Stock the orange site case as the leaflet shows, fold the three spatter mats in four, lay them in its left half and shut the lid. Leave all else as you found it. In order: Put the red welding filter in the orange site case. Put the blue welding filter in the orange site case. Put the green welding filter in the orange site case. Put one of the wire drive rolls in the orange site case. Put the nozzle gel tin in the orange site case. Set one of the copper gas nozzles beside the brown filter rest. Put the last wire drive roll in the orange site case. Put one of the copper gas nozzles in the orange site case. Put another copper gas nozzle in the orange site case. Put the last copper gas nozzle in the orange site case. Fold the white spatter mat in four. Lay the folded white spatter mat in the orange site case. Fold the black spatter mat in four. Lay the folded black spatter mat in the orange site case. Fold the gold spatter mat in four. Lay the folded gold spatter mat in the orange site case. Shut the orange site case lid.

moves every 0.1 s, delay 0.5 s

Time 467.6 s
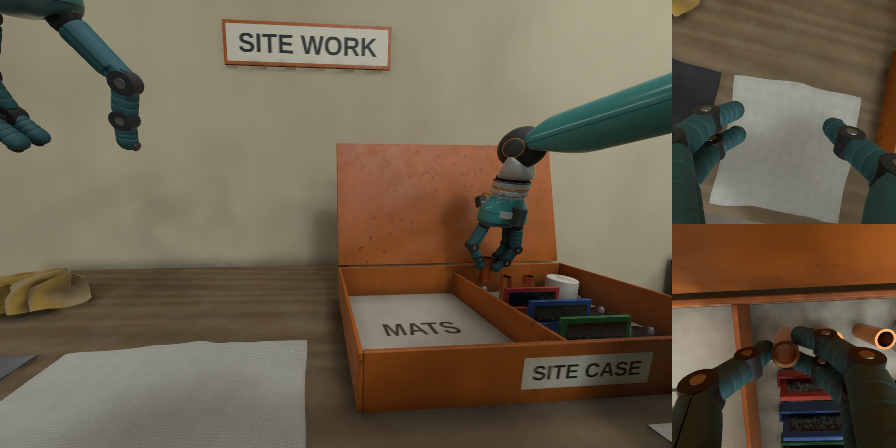C508 R582537364499598522600500507011t500484646i512514647m488511646e613467284 L436485305491591541598500520065t500542645i512460647m488460646e379454245 E488508

R499501499499500500500
hold
hold
R499500500
hold
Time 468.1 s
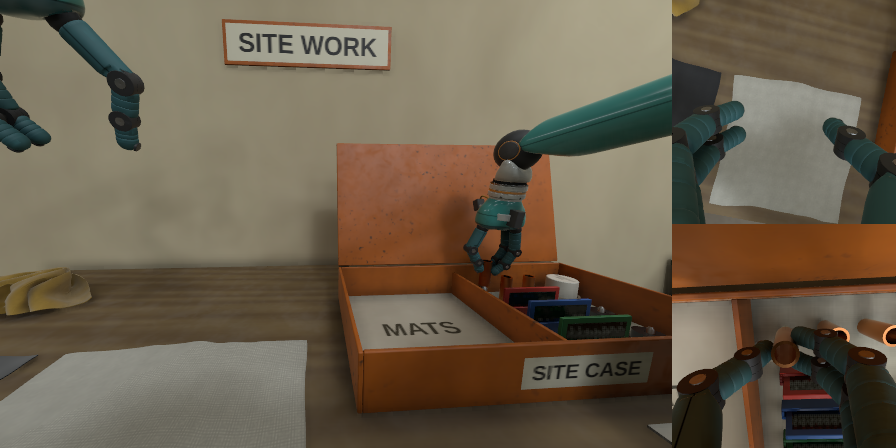C508 R582539363499598519600500507011t500484646i512514647m488511646e612468285 L436485305491591541598500520065t500542645i512460647m488460646e379454245 E488508

hold
R500501500
R500502500
R500503500
R500503500
R500504500
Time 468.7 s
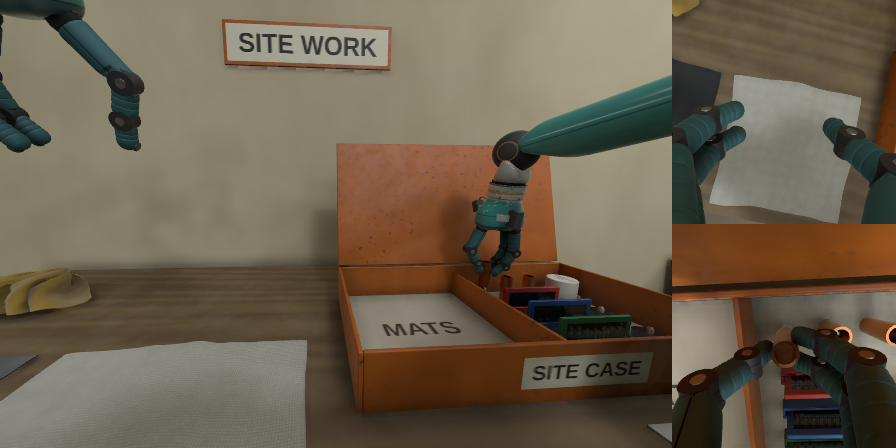C508 R581539363499598518600500507011t500484646i512514647m488511646e611468286 L436485305491591541598500520065t500542645i512460647m488460646e379454245 E488508

R500504500
R500504500
R500503500
R500504500
R501504500
